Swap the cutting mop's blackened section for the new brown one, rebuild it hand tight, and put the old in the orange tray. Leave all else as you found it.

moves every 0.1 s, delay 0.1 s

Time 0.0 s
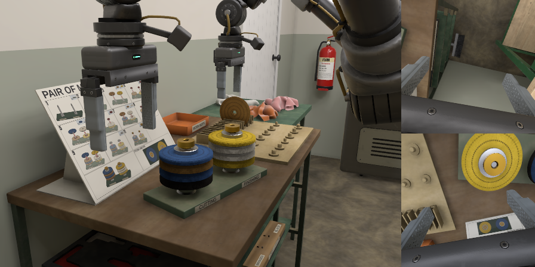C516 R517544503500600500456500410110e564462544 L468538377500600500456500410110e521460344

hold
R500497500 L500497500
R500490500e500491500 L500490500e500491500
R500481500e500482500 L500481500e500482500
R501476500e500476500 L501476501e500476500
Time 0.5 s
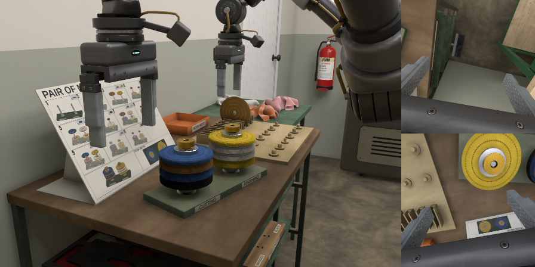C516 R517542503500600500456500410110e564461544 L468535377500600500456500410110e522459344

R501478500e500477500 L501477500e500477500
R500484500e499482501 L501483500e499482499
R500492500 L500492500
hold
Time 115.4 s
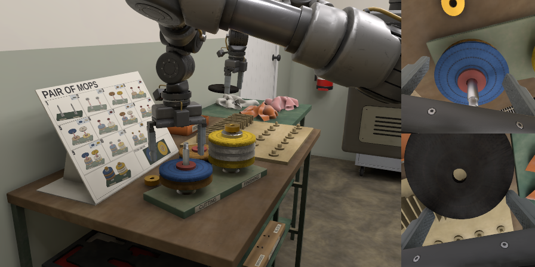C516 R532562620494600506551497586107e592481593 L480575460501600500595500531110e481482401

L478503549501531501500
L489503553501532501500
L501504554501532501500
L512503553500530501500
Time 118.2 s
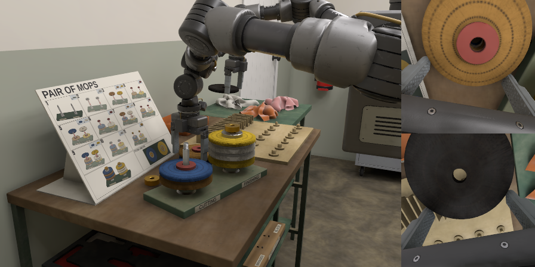C516 R532562620494600506551497586107e592481593 L488594511500600500574499433107e500498455

L500498499500500500490
L501490499500500500490
L500482500
L500484500
hold
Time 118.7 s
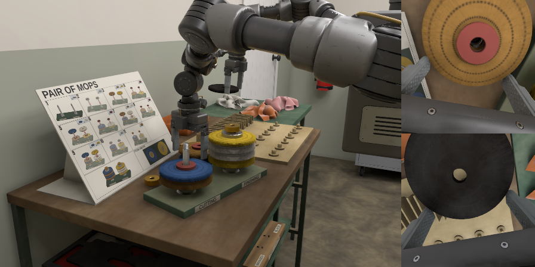C516 R532562620494600506551497586107e592481593 L488590511500600499574500433107e500495455

hold
hold
hold
hold
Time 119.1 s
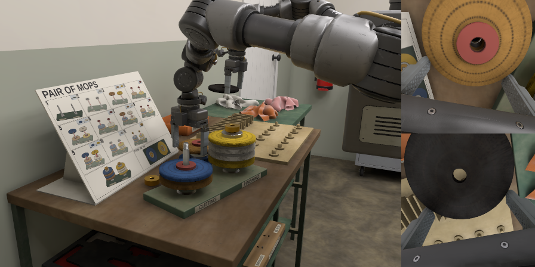C516 R532562620494600506551497586107e592481593 L488589511500600499574499433107e500494454

L501487500501495500500
L500473500501488500500
L499457500500481500500
L501449498500477500500
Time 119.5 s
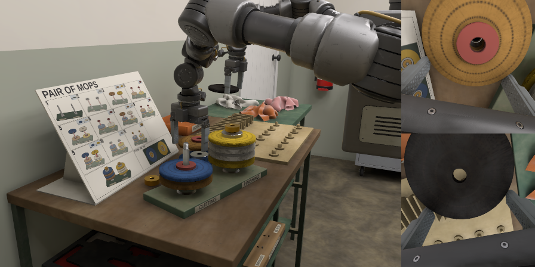C516 R532562620494600506551498586107e592481593 L488584511500600500579500438107e500491453

L502445493500473500500
L503448483500469500500e499465479
L504463467500468499500e491467466
L506478453500469499500e485471454
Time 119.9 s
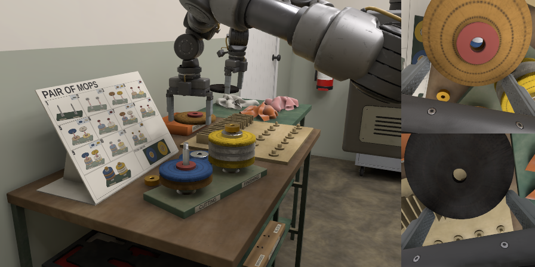C516 R532562620494600506551498586107e592481593 L489564508500600500595500470107e500479448

L507492444500471499500e479483447
L507498441500472499500
L507501441499473500500e481493446
L508502441499474500500e487491447
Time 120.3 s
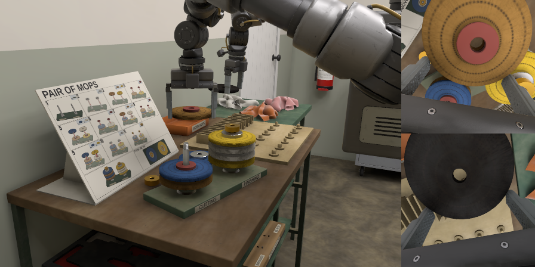C516 R532561620494600506551497586107e592481593 L491558488500600501599500511107e493471428

L509502442500474499500e491493449
L509502441500473499500
L508502442500473499500
L507503445500473499500
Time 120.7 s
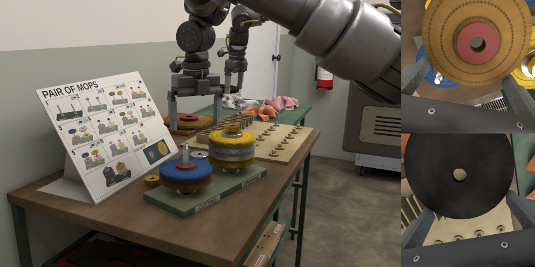C516 R532562620494600506551498586107e592481593 L494559465500600500589500546107e488469407

L506507455499477499500
L505510468499483500500
L503508484499491500500
L501503494500496500500
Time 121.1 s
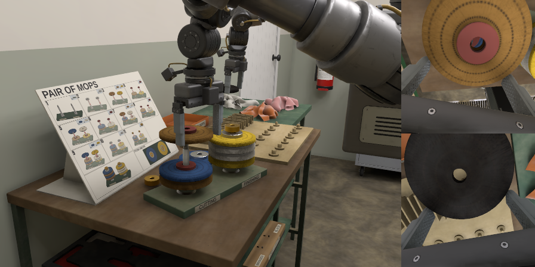C516 R532561620494600506551497586107e592481593 L496561447500600500570500571107e486471390

hold
L500500500
hold
L500501500
L500502500
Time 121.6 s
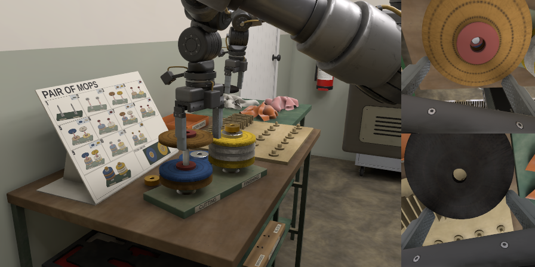C516 R532561620494600506551497586107e592481593 L496562445500600500567500574107e485472389

L500505500
L500510500
L500512500
L500511500
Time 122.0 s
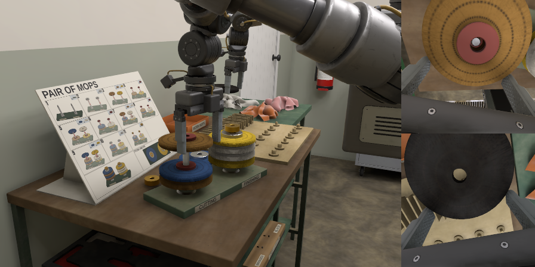C516 R532561620494600506551497586107e592481593 L496565446500600500567500574107e485474389

L500507500
L501506500
L501504500
hold
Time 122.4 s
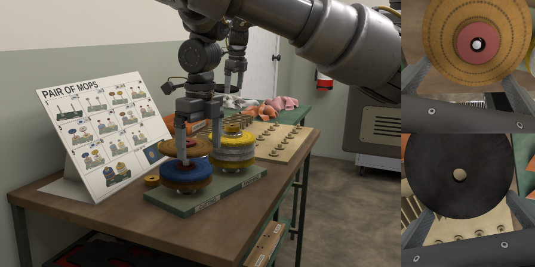C516 R532561620494600506551497586107e592481593 L496568446500600500567500574107e484476390

hold
hold
L500505500e500500502
L500511500
L500516500
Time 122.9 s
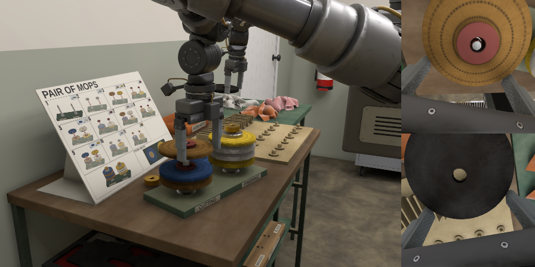C516 R532561620494600506551497586107e592481593 L496569446500600500567500574107e483477390

L500516500
L500514500
L500510500
L500505500
